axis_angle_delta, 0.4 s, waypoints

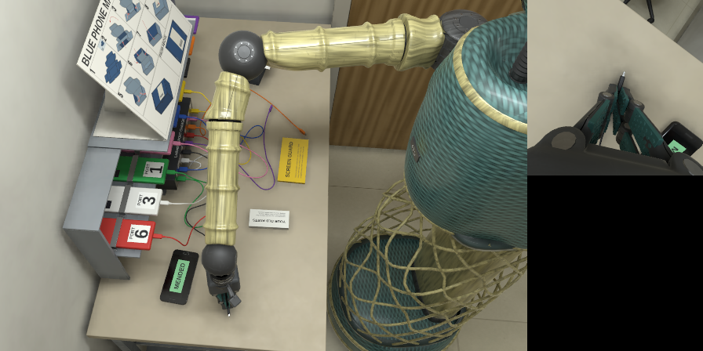R 681 198 22, -1 10 -99, 100 9 0, 6. Base. Camera 617 656 1396, -4 -52 -85, -100 8 0

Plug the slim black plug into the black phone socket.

position: -0.1 -0.1 0.9; rotation: -0.28 -0.03 -0.96 0.1; gripper: 0.0
base: 0.0 0.0 0.1
